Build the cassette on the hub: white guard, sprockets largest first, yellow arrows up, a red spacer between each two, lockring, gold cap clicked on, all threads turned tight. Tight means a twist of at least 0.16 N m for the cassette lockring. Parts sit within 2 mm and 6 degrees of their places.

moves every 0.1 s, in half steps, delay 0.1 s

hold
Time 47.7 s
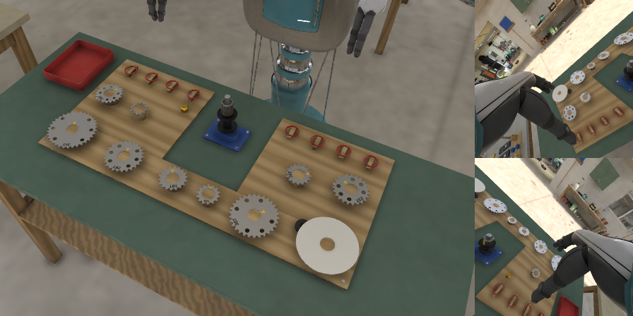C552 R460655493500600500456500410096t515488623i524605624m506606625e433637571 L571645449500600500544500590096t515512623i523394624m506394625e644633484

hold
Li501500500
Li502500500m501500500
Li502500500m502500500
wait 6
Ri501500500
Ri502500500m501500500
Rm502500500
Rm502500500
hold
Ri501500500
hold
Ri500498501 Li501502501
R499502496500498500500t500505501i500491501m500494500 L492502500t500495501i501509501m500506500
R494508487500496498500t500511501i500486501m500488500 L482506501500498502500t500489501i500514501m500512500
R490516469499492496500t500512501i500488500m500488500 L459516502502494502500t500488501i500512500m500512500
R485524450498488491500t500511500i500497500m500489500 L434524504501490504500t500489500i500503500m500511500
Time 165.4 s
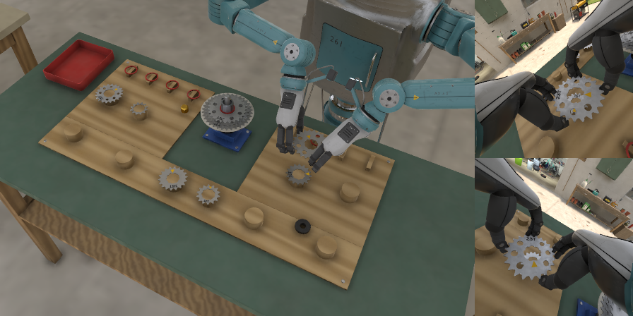C552 R538710430521597488448501414051t515514624i524580625m506580625e494665512 L555710416484597518572499570050t515486625i524421625m506421625e654651417

R429458562500528500500e460476558 L412458546502528502500
R429458562500528500500t502502500e464476560 L412460546502528502500
R427462563502528500500i501498500e468478561 L411462548500526500500i500500501
R427466563502528500500i501498499e469480565 L411466550500526500500
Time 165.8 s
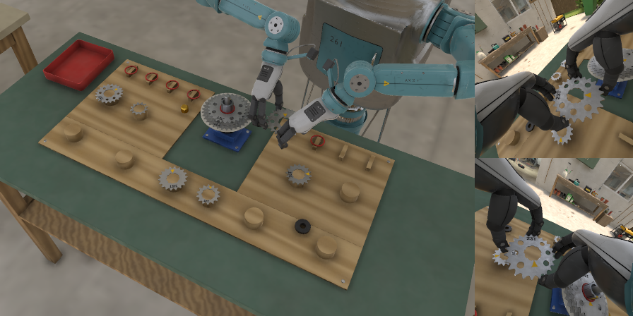C552 R522701443518597484432500426051t515514625i524580626m506580625e485660525 L536702426488597522585499553051t515486625i524420625m506421625e637646418

R427474563502528500500 L409474552500526502500
R425482563502528500500i500498499 L405484551500526502500t503498499i500501500
R424490565502526500500t501501499 L404492553500526502500
R425496563502526500500 L406496555500526502500
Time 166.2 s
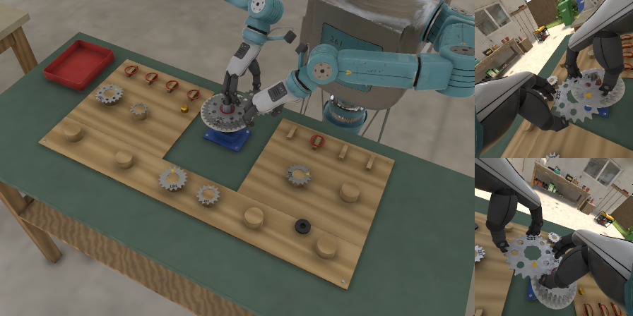C552 R504696459514597481417500444050t515514625i524579625m506580625e478658543 L513696439493597524595499533050t515486624i524421626m506421625e612649425

R430502560500526500500e485502566 L413502553500524502500
R444516546500520502500 L429516541500518502500
R459532533502514502500 L450532529500512502500
R478544518502508500500 L473542515500506502500e472522517
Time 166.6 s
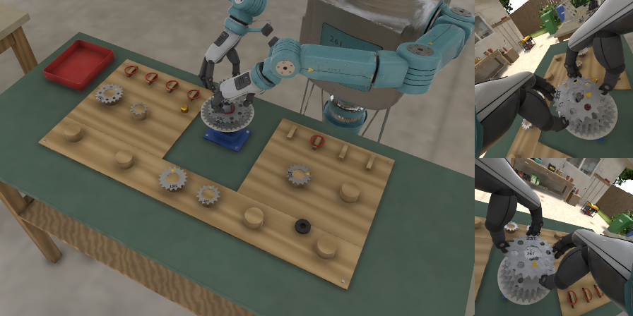C552 R492699469510597479410500456050t515514624i524579625m506580625e475660555 L498700448496597525598499518050t515486624i524421626m506421625e596656433

R493546507 L489546504498502502500
R498540502 L498538500
R500530500t501501501i500499501 L500530500
Lt501499501
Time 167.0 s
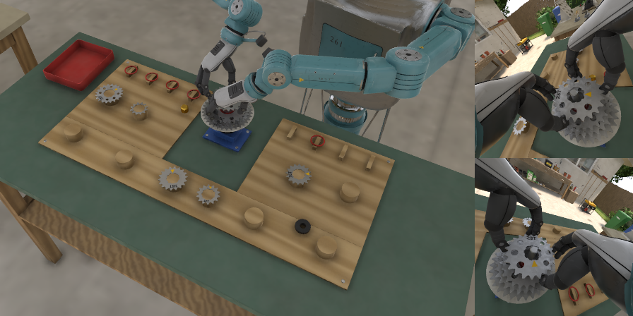C552 R490708470510597479409500458050t515514624i524579625m506580625e475664556 L497708449496597524599500517050t516486624i524421626m506421625e595659434

R500504498 L500504500
hold
hold
R500504500500502500500t502501500 L498504500
R500508500498502502500 L498506500500502500500
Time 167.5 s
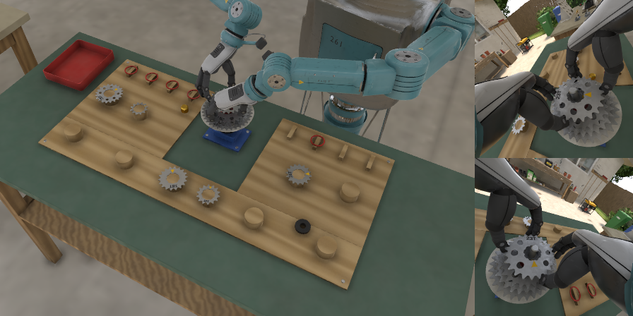C552 R490708470510597479409500458051t515514625i524580626m506580625e475665556 L497708449496597524599500517050t515486625i524421626m506421625e595659434

R500508498i500498499 L500506500
R500506500 L500506500
R502504500t501501499
R500504500 L500504502
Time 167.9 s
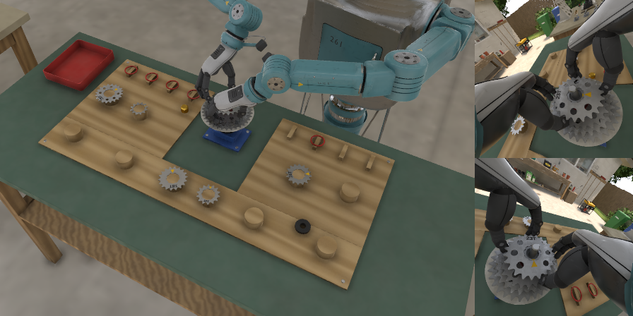C552 R490710470509597478409499458050t515514625i524579625m506580625e474665556 L497710448496597524599500516050t515486625i524421626m506421625e595660434

hold
Rt501501500 L500500500t501498499
hold
hold
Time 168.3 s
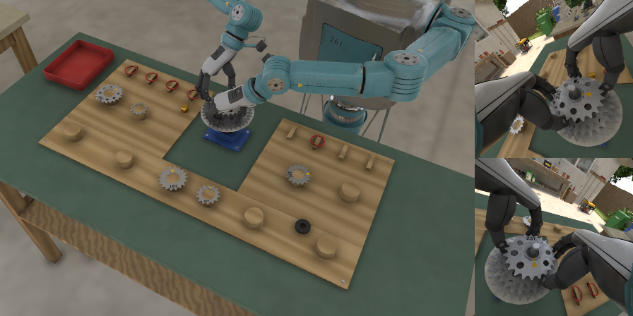C552 R490710470509597478409499458050t515514624i524579625m506580625e474666556 L497710449496597524599500516050t515486625i524421626m506421625e595661434

Ri499500500
Lt501500500
R502502500 L500502500
R502504500t501498500i500503500m500503500 L500506500t500503501i500498500m500498500
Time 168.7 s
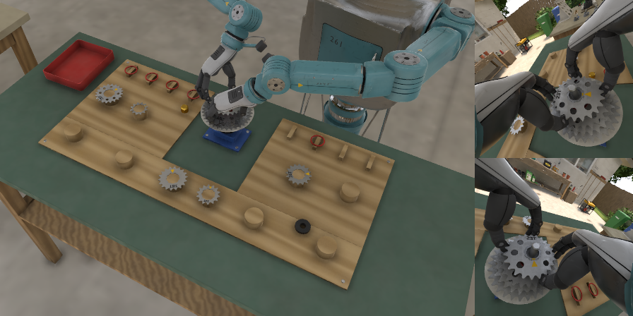C552 R490710470509597478409499458050t515514624i523579625m506580625e474666556 L497710449496597524599500516049t515485624i524421626m506421625e595661434

R500504502i501504500 L500506498t500504501i500497500m500497500
R499502504t501497500m500502500 L501502496
R499500508 L501500492t501502500
R497500507t499499500 L501500492
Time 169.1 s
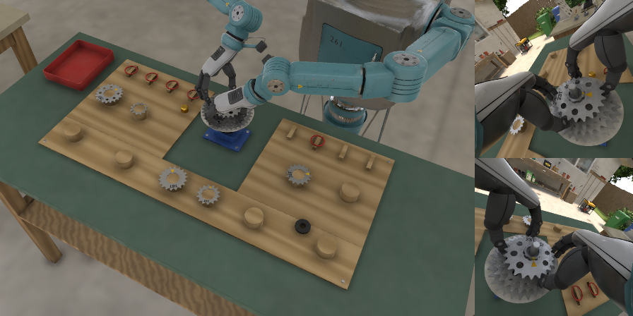C552 R490711470509597478409499458055t516512624i524583625m506582625e474666556 L497711448496597524599500516055t515489625i524418626m506418625e595661433

R497500507i500499500 L503500493
R497500507 L503500493t500500499
R499500506 Lt499499500
hold
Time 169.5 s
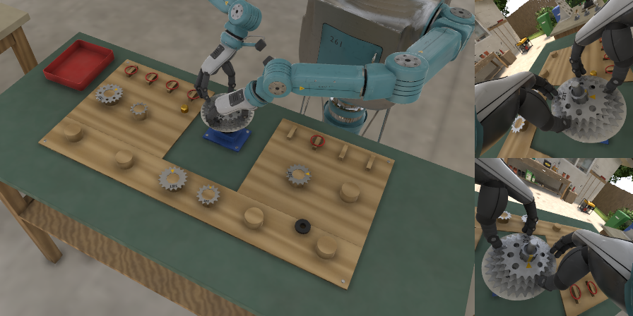C552 R490711472509597478409499458056t515511624i524582625m506582625e474666558 L497711446496597524599500516056t516489624i524418626m506418625e596662433

hold
hold
R500484500 L500484500
R498462500e502476500 L500464500t500498500i500502500m500502500
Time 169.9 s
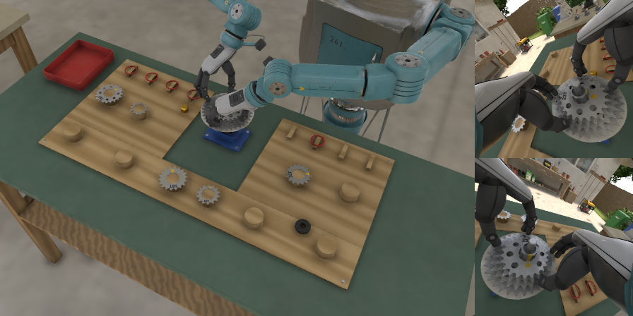C552 R490710472509597478409499458056t515511624i524582625m506582625e474666558 L497710446496597524599500516055t515488625i524418626m506418625e596661433

R493436503502498500500 L506438501i500501500
R486424512502492500500 L518424503498504502500i500502500
R461438531505478505500 L546436503496510501500t500498500m500501500e541454477
R438464549507466507500 L575464504492516500500t500498500m500501500
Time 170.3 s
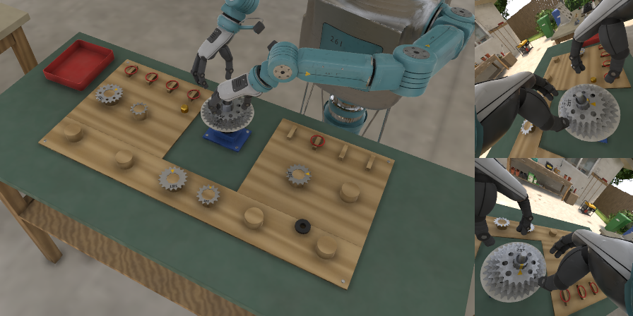C552 R486696475509598481413499452056t515511624i524582625m506582625e475660564 L502696447496597523599501513052t515487625i524420626m506420625e600653431

R417484563508456510500 L600494507490522500500t500499500
R405494573510448510500 L615516508490528500500
R402500577512446512500 L617538508490530500500t500501500
R402500577510446512500 L614554510488528500500
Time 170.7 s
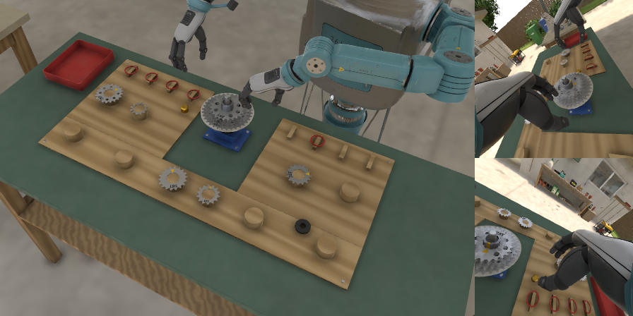C552 R467694490507599491435498424056t515511624i524582625m506582625e477664585 L525698448498599515600503494050t515486625i524420626m506420625e620652420

R406500576510448512500 L608566508488528500500e587526470
R414500569510452512500 L604572508490528500500e584528477
R435500551508464510500 L604576508490528500500e583532483
R459500533507476507500 L600576507490528500500e578538488
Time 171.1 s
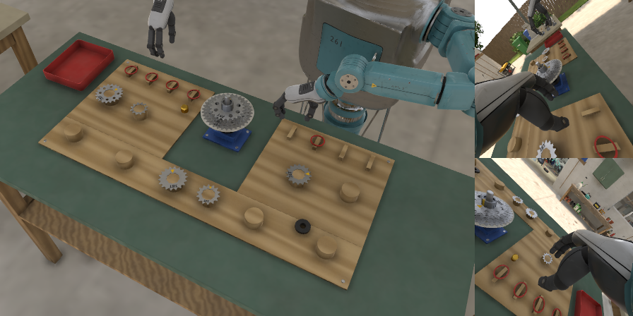C552 R449694505502600498464499407056t515511624i524582625m506582625e480665593 L547713449498600506597503474051t515486625i524420626m506420625e639658415

R481500515504488503500 L586580506490524500500e569538493
L566580506492518499500e547538497
R500502500 L538566505496510499500e525530499
L514548503
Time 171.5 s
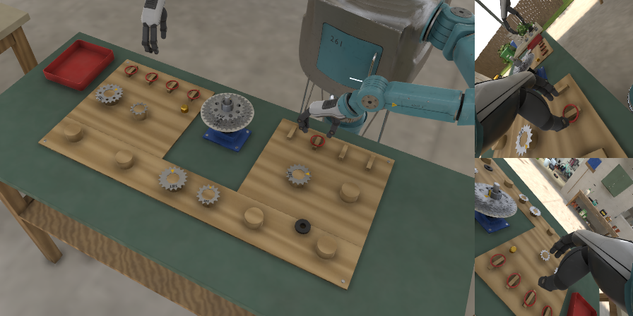C552 R446694507501600500469500405056t515511624i524582625m506582625e480665593 L561727451499600500592501462051t515486625i524420626m506420625e649664414

L502524498
hold
hold
L500504500
L500508500
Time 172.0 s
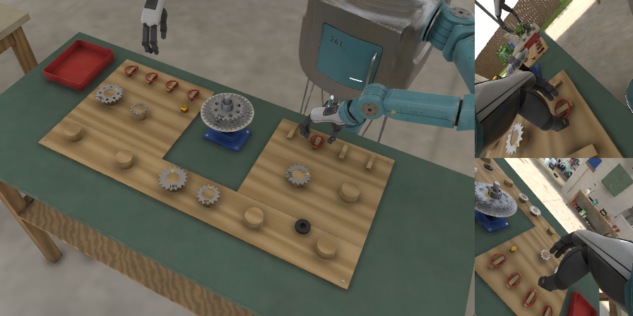C552 R446694507501600500469500405056t515511624i524582625m506582625e480665593 L562732450499600500592502461051t515486625i524420626m506420625e649667414

L500514500
L500516500500502500500
L500514500
L500510500
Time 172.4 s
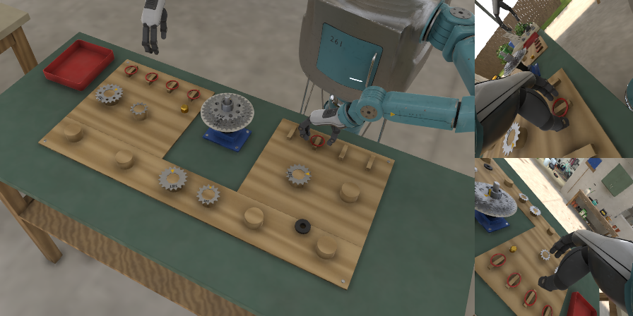C552 R446694507501600500469500405056t515511624i524582625m506582625e480665593 L562735450499600500592501461051t515486625i524420626m506420625e649669414

L500506500
hold
hold
Lt500497500i500503500m500503500
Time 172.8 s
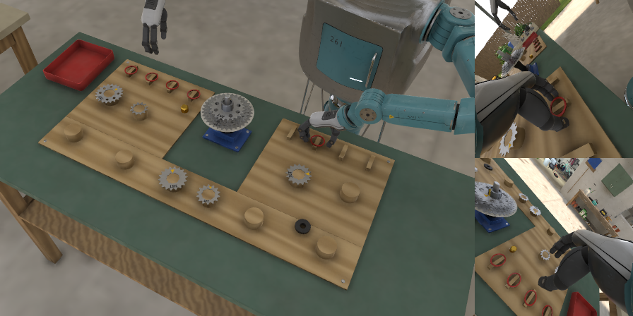C552 R446694507501600500469500405056t515511624i524582625m506582625e480665593 L562736450499600500592501461051t515486625i524420626m506421625e649669414

Lt500492500i500509500m500505500
Lt500490500i500505500m500505500
Lt500495500i500506500m500505500
Lt500501500i500502500m500505500
Lt500498499i500503499m500501499
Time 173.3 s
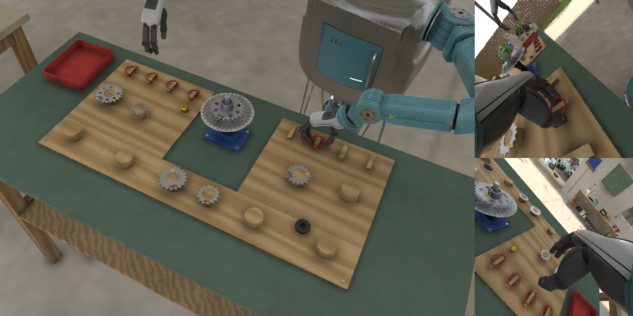C552 R446694507501600500469500405056t515511624i524582625m506582625e480665593 L562736450499600500592501461038t515480625i524427626m506426626e649669414

Lt500496499
Lt500495499i500502499
L500498500i500502500m500501500
L500488500
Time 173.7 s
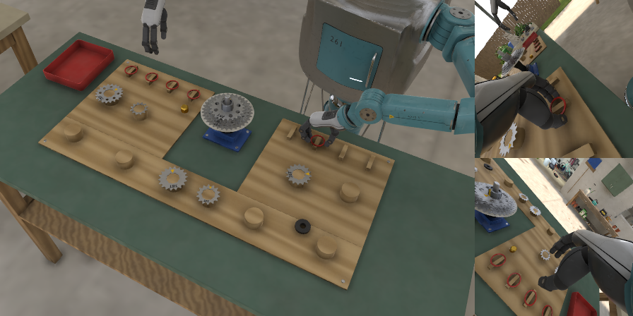C552 R446694507501600500469500405056t515511624i524582625m506582625e480665593 L562736450499600500592501461038t515480624i524427625m506426625e649669414

L500476500
L500460500
L500450500
L500454500
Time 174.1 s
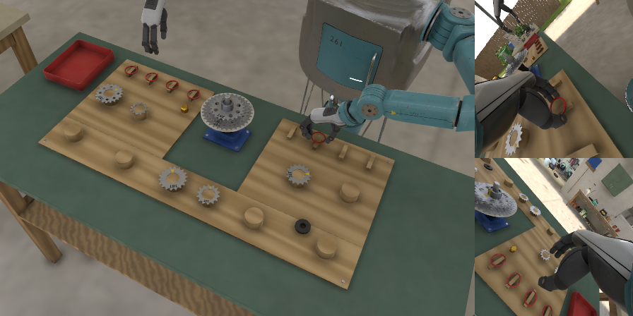C552 R446694507501600500469500405056t515511624i524582625m506582625e480665593 L562731450498600500592502461038t515480624i524427626m506426625e650667414

L500468502500500498500
L500484502
hold
hold
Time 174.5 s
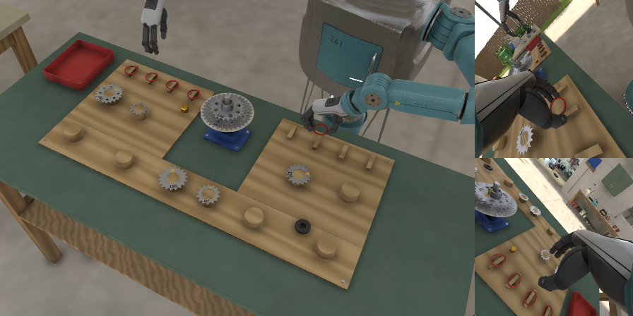C552 R446694507501600500469500405056t515511624i524582625m506582625e480665593 L562724451499600500592501461038t515480624i524427626m506427625e650664414

hold
L490494500
L477484504t501496500e478482500
L458470506498498498500
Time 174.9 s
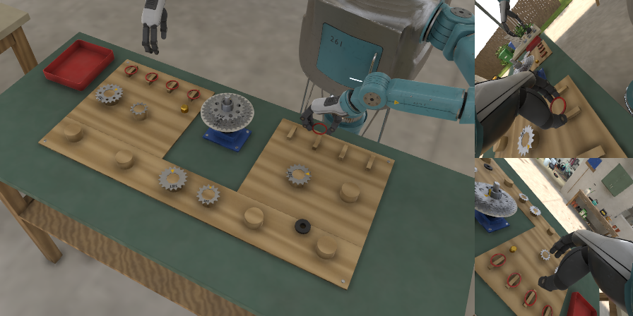C552 R446694507501600500469500405056t515511624i524582625m506582625e480665593 L561723451499600501592501461038t515480624i524427626m506427625e650664414

L441458509497496495500
L426448512495496495500
L420442513495496495500
L416440513494498497500
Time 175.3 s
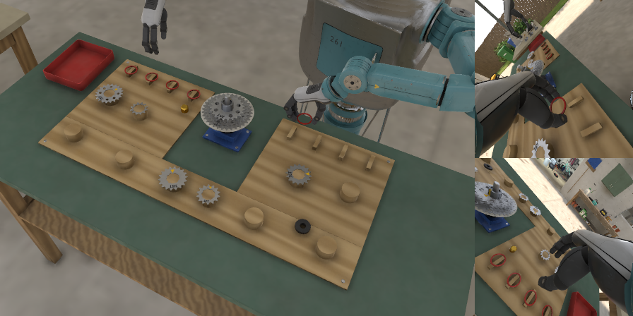C552 R446694507501600500469500405056t515511624i524582625m506582625e480665593 L547713453503600498593497463038t515479625i524427626m506427625e636657415

L414440512494498497500
L414442514495496495500e413464538
L411444516495496495500e414464547
L408454515494496497500e410474554
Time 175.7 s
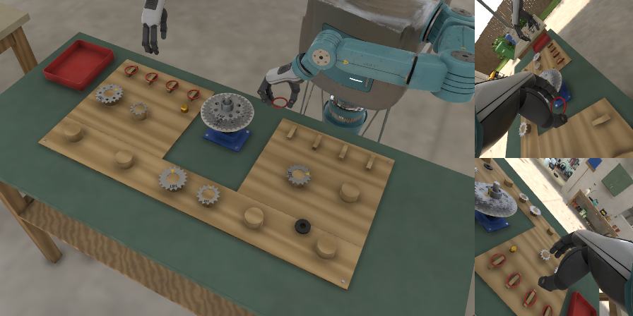C552 R446694507501600500469500405056t515511624i524582625m506582625e480666593 L527699456507600494593491465038t515479625i524427626m506427625e613648425

L404464514494496497500
L399478515494496497500
L399490515494496497500
L414508512494498497500
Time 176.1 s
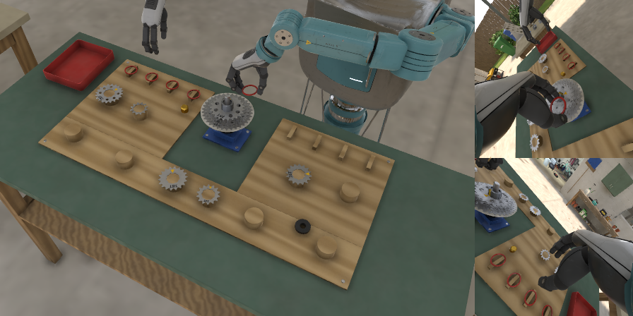C552 R446694507501600500469500405056t515511624i524582625m506582625e480666593 L508694459511599492594487468038t515479625i524427626m506427625e597647435

L435524510496498497500
L460540505496498499500
L480550500
L492542499
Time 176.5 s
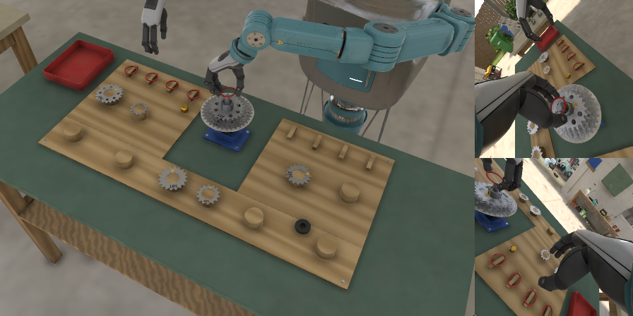C552 R446694507501600500469500405056t515511624i524582625m506582625e480666593 L496699461513599490594484469038t515479625i524427626m506427625e583653449

L498530498
L500516498
hold
hold
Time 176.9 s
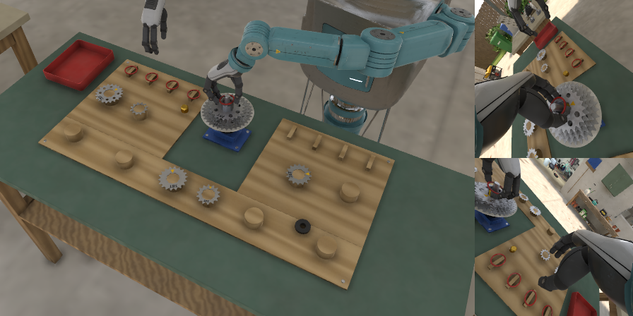C552 R446694507501600500469500405056t515511624i524582625m506582625e480666593 L496705460513599489594484470038t515479625i524427626m506427625e583656449

hold
L500502500
L498506500
L498508500498500500500
hold
L502502498
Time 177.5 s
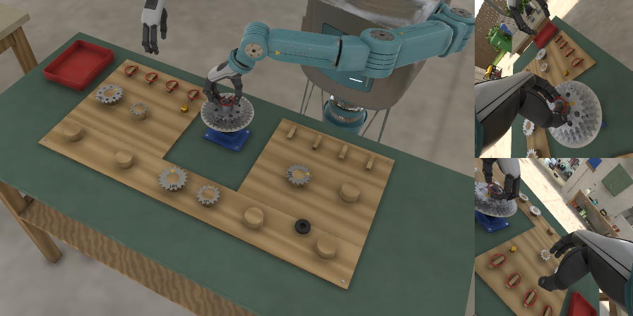C552 R446694507501600500469500405056t515511624i524582625m506582625e480666593 L496706460513598488594484470038t515479625i524427626m506427625e582657449

L505500497502500500500
L505502495507500507500
L505504497511500516500
L505504497515500519500
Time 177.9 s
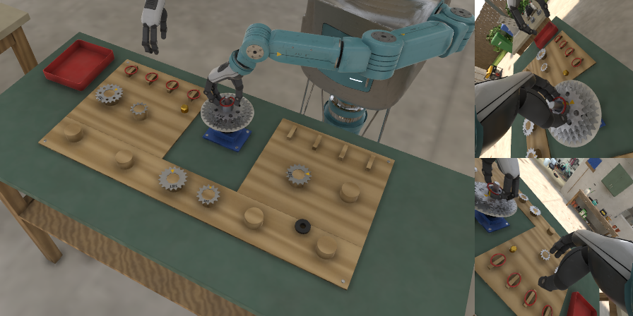C552 R446694507501600500469500405056t515511624i524582625m506582625e480666593 L496706460509599491594489469038t515479625i524427626m506426625e586658444

L504504499513500517500
L502508500508500510500
L500510500
L498512500
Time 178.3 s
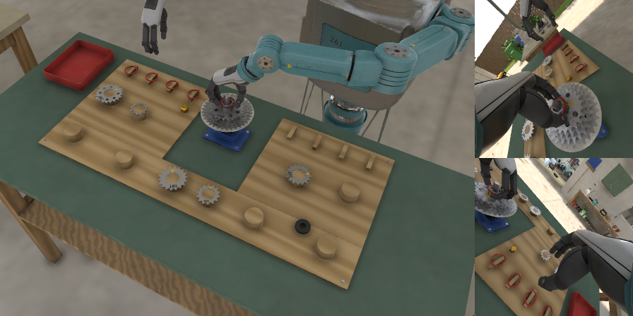C552 R446694507501600500469500405056t515511624i524582625m506582625e480666593 L496708460499600499595500469038t515479625i524427626m506426625e590661439

L500510500t501498500m500501500
L500506500t500499500i500501500
Lt500501500i500499500m500499500
Lt500501500i500498500m500498500
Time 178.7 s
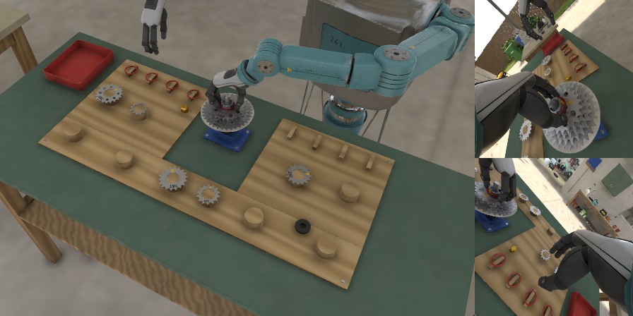C552 R446694507501600500469500405056t515511624i524582625m506582625e480666593 L496709460499600499595500469038t515480625i524427626m506426625e590661439

Lt500502500i500498500m500497500
Lt500502500i500497500m500497500
Lt500506500i500494500m500495500
Li500495500m500497500
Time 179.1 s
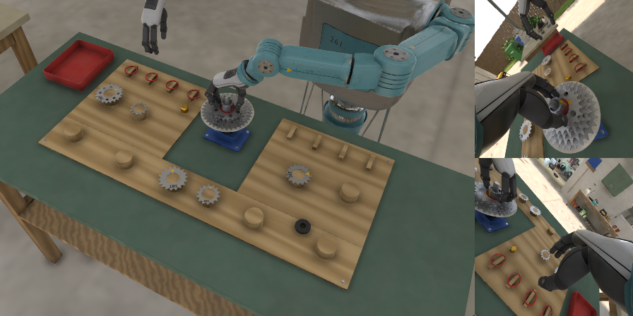C552 R446694507501600500469500405056t515511624i524582625m506582625e480666593 L496709460499600499595500469043t515482625i524424626m506424625e590661439

Li500498500m500498500
hold
hold
hold
R510500481500498502500t500495500i500505500m500505500 L500482500500498500500
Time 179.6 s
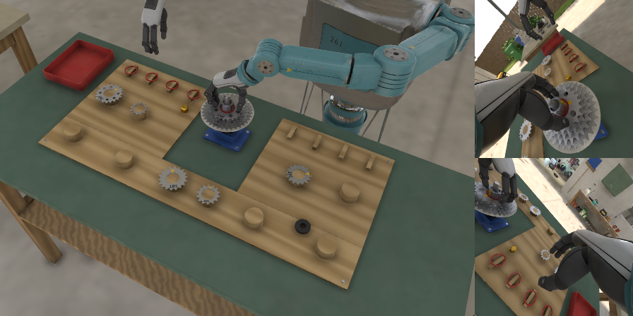C552 R446694507501600500469500405056t515511624i524582625m506582625e480666593 L496709460499600499595500469051t515487625i524420626m506420625e590661439

R520500459500496502500t500489500i500511500m500511500 L502460498500494500500
R539500426500492500500t500484500i500516500m500516500e483486452 L510438492500488500500
R552500398498488500500t500486500i500511501m500515500e480482433 L524428482500484500500
R561498381498488502500t500491500m500509500 L552446463500482500500
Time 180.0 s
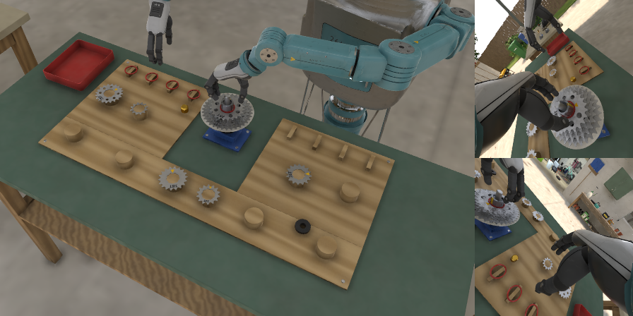C552 R453694492500600499475499403087t515496624i524598626m506598625e477663583 L499698458499600499597501476051t515487625i524420626m506420625e592654437

R564500378498488502500t500496500i500504500 L578472444500480500500
R564500378498486500500 L597492429502480500500
R558500387498488500500e496488402 L604498424502480498500
R545500415498492502500e502488427 L608500425500480498500e609490450
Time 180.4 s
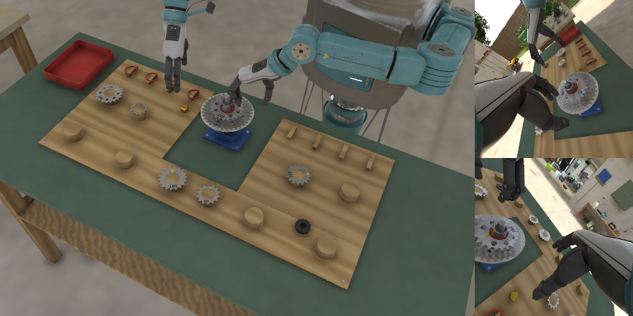C552 R465694469500600499483499401095t515492624i524602626m506602625e475662567 L515694446499600499599501489051t515487625i524420626m506420625e607650427

R529498446498494502500 L608500425500480498500e613488461
R513498476 L608498425500480498500
R503500493 L608500423500480498500
L607502421500480498500
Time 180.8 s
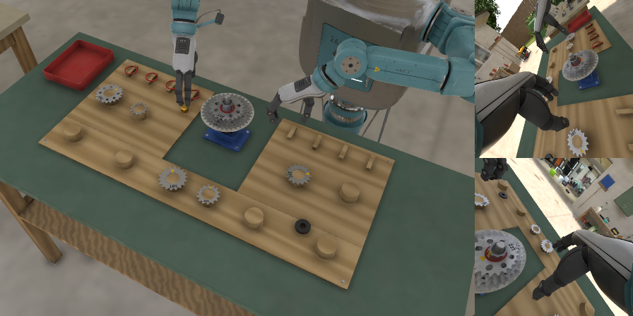C552 R471694459500600498486498401095t515492624i524602626m506602625e475660555 L541694428499600499600501507051t515487625i524420626m506420625e637649417

L606500423502480498500e611512495
L608500423502480498500e605510504
L608500423500480498500
L606502423500480498500
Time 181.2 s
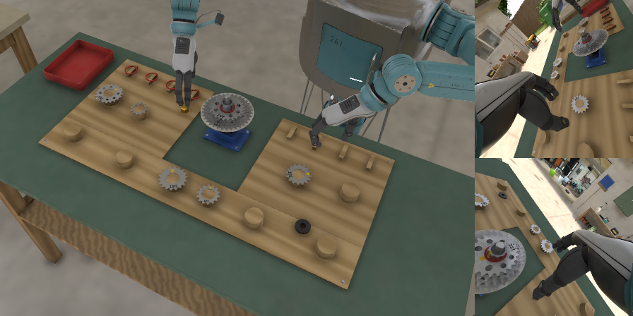C552 R471694459500600498486498401095t515492624i524602626m506602625e475660555 L565694411499600499598501522051t515487625i524420626m506420625e661653418

R500500500 L606500423500480498500
L606500423500478498500
L606500423500478498500e574518528
L606500423500480498500e568516529
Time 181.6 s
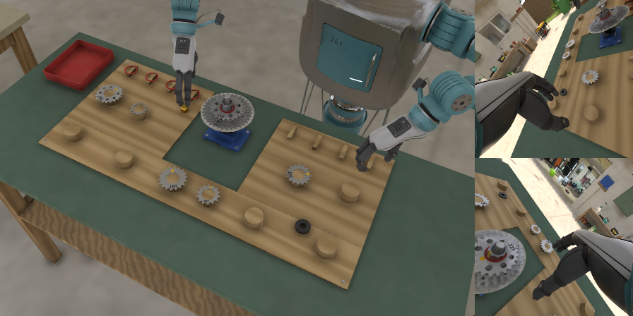C552 R471694459500600498486498401095t515492624i524602626m506602625e475660555 L585694397499600500594501535051t515487625i524420626m506420625e675657421

L606500425500480500500e558518529
L602502426500480500500e548518527
L595500431500482498500
L573498449500486498500
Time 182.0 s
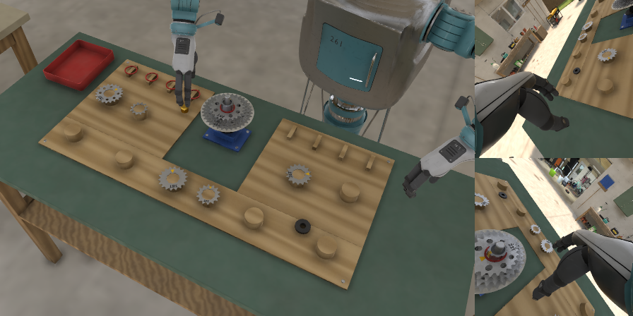C552 R471694459500600498486498401095t515492624i524602626m506602625e475660555 L610694379499600500587500549051t515487625i524420626m506420625e689662429

L547500468500490498500
L521500484
hold
L500500500498500500500
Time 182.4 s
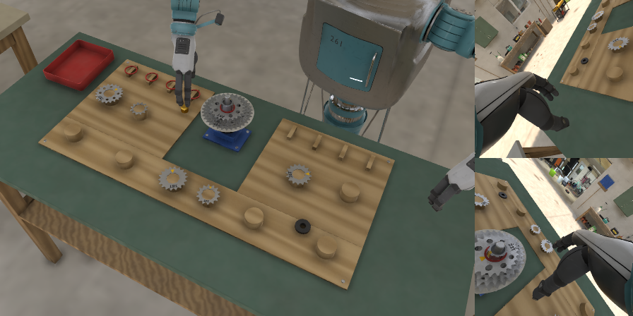C552 R471694459500600498486498401095t515492624i524602626m506602625e475660555 L616694375500600501585500553051t515487625i524420626m506420625e691663430

hold
hold
B500499500
B501494500
B503484500
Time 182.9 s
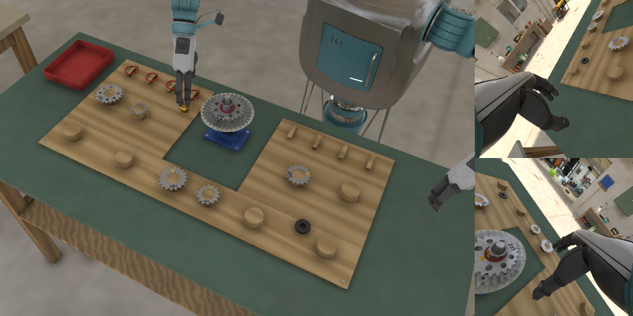C552 R471694459500600498486498401095t515492624i524602626m506602625e475660555 L616694375500600500585500553051t515487625i524420626m506420625e691663430

B505472500
B507461499
B508452499
B509446500
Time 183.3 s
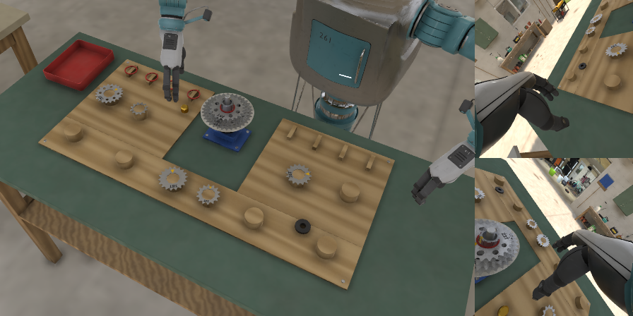C552 R458694466499600498486498401095t515492624i524602626m506602625e460660563 L603694381500600500585500553051t515487625i524420626m506420625e675663438

B510442500
B511439500
B511438499
B511440499
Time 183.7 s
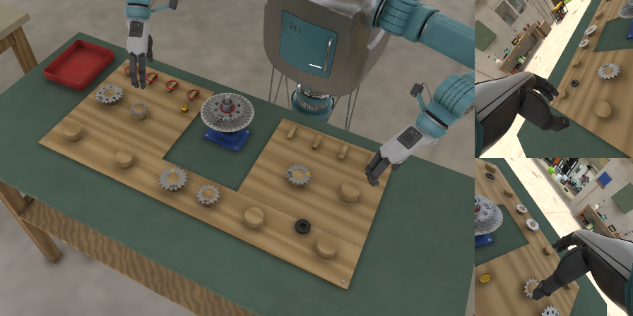C552 R434694479500600498486498401095t515492624i524602626m506602625e435660576 L579694394500600500585500553051t515487625i524420626m506420625e651663451

B510444500
B509450500
B507458500
B506467499
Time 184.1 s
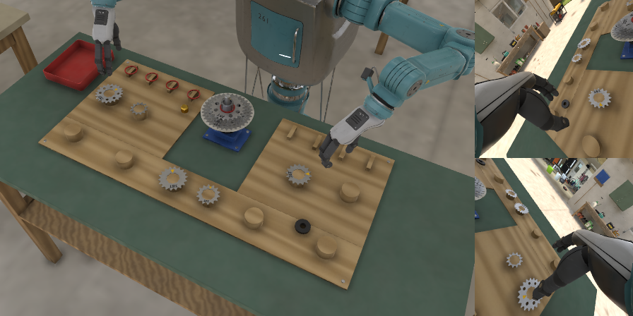C552 R414694489500600498486498401095t515492624i524602626m506602625e419660585 L559694405500600500585500553051t515487625i524420626m506420625e634663460

B504478500
B502489500
hold
hold
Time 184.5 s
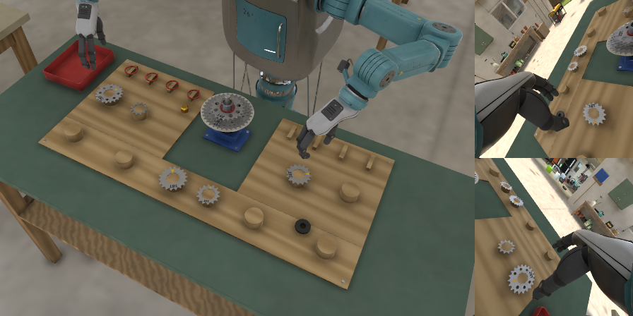C552 R404694495500600498486498401095t515492624i524602626m506602625e409660590 L549694410500600500585500553051t515487625i524420626m506420625e624663465

hold
hold
R500504500
R500518500
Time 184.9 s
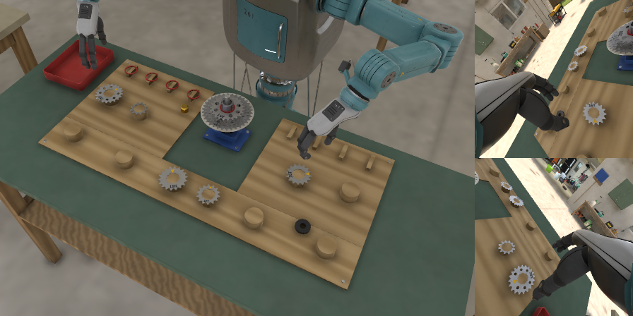C552 R404694494500600498486498401095t515492624i524602626m506602625e409660590 L549694410500600500585500553051t515487625i524420626m506420625e625663464

R500538500
R500572502
R500602502
R500616500
